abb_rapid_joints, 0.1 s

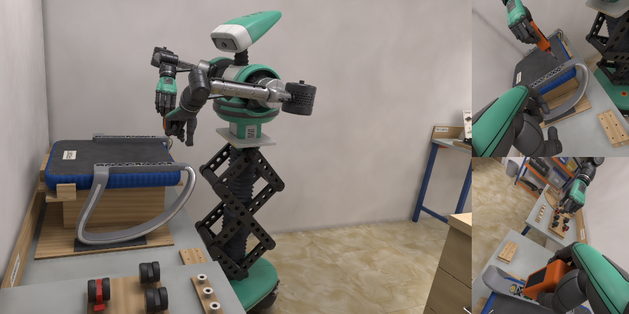R joints 106 23 -88 112 95 -53 10, 348 132 465, 3 3 -100, 16 99 3, 36, tips 15 17 125, 21 67 126, 4 69 126, -12 59 121, -27 63 110. L joints 58 96 -49 93 131 -89 -81, 366 447 436, 1 -1 -100, -16 99 -1, 13, tips 17 -27 106, 17 -66 107, 6 -43 74, -10 -41 65, -21 -39 59. Torso joints 294. Base. Camera 622 1466 739, -37 -88 -30, -93 36 10
T_ROB_R: MoveAbsJ [106.2,23.0,-88.3,111.7,94.7,-53.4,10.4], vmax, fine, tool0;
T_ROB_R: g_MoveTo 36.3;
T_ROB_R: Set_thumb [15.3,17.0,124.7];
T_ROB_R: Set_index [21.1,67.4,125.8];
T_ROB_R: Set_middle [4.0,69.1,125.7];
T_ROB_R: Set_ring [-12.2,59.5,121.1];
T_ROB_R: Set_little [-27.1,63.2,109.6];
T_ROB_L: MoveAbsJ [58.1,96.0,-48.9,92.9,130.7,-89.0,-81.3], vmax, fine, tool0;
T_ROB_L: g_MoveTo 12.7;
T_ROB_L: Set_thumb [17.2,-27.0,106.1];
T_ROB_L: Set_index [17.3,-66.3,107.5];
T_ROB_L: Set_middle [5.9,-43.1,73.8];
T_ROB_L: Set_ring [-9.8,-40.7,65.5];
T_ROB_L: Set_little [-21.1,-39.2,59.3];
Set_torso [294.4];
Set_base [0.0,0.0,0.0];

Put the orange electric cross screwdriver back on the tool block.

T_ROB_R: MoveAbsJ [107.3,31.4,-86.5,115.2,99.0,-56.6,7.9], vmax, fine, tool0;
T_ROB_R: g_MoveTo 21.2;
T_ROB_R: Set_thumb [15.2,51.0,114.8];
T_ROB_R: Set_index [19.8,46.5,118.6];
T_ROB_R: Set_middle [4.4,56.5,121.1];
T_ROB_R: Set_ring [-11.7,57.7,120.7];
T_ROB_R: Set_little [-27.2,63.5,109.6];
T_ROB_L: MoveAbsJ [58.1,96.0,-48.8,93.0,130.7,-89.0,-81.1], vmax, fine, tool0;
T_ROB_L: g_MoveTo 12.8;
T_ROB_L: Set_thumb [17.1,-27.1,106.1];
T_ROB_L: Set_index [17.3,-66.2,107.4];
T_ROB_L: Set_middle [5.8,-43.2,74.0];
T_ROB_L: Set_little [-21.4,-39.3,58.8];
Set_torso [293.5];
Set_base [0.0,-0.1,0.0];
